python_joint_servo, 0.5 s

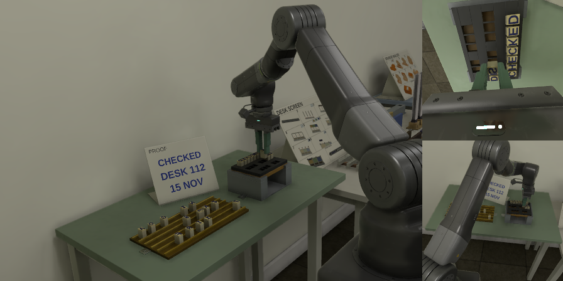R joints 25 60 54 0 67 -115, 631 -336 131, 0 0 -100, 100 0 0, 19. Torso joints 504. Base. Camera -202 784 609, 66 -69 -30, -73 -68 -6
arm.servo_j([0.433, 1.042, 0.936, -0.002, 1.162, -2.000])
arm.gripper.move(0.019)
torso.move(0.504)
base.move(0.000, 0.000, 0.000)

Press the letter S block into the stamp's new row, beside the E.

arm.servo_j([0.432, 1.061, 0.940, -0.001, 1.140, -2.008])
arm.gripper.move(0.000)
